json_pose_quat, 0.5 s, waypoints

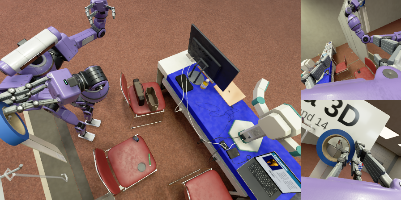R 415 -374 1814, -50 -79 37, -72 61 34, 14. L 325 313 1554, 46 -88 -7, -88 -45 -12, 128. Camera 771 -458 2215, -4 46 -89, 96 26 9
{"right": {"position": [0.415, -0.374, 1.814], "rotation": [0.785, 0.358, -0.434, 0.260], "gripper": 0.014}, "left": {"position": [0.325, 0.313, 1.554], "rotation": [0.317, 0.601, -0.416, 0.605], "gripper": 0.128}}

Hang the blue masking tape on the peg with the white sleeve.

{"right": {"position": [0.410, -0.379, 1.798], "rotation": [0.785, 0.357, -0.434, 0.260], "gripper": 0.000}}
